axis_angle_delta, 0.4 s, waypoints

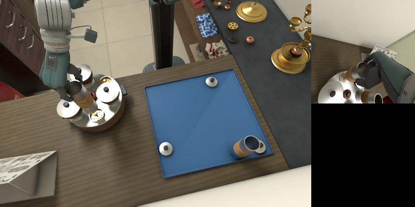R 456 -525 314, -1 1 -100, 75 -66 -2, 30, tips 16 15 124, 17 75 125, 6 45 63, -10 42 57, -22 41 51. Base. Camera 825 -373 811, -41 12 -90, 37 93 -5

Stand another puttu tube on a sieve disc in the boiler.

position: -0.1 -0.4 -4.4; rotation: -0.92 -0.30 -0.26 0.3; gripper: 1.6; thumb: 0.3 3.3 -0.8; index: 0.3 -3.2 -1.0; middle: 0.0 0.0 0.0; ring: 0.0 -0.1 0.1; little: 0.1 -0.1 0.1
base: 0.0 0.0 0.0
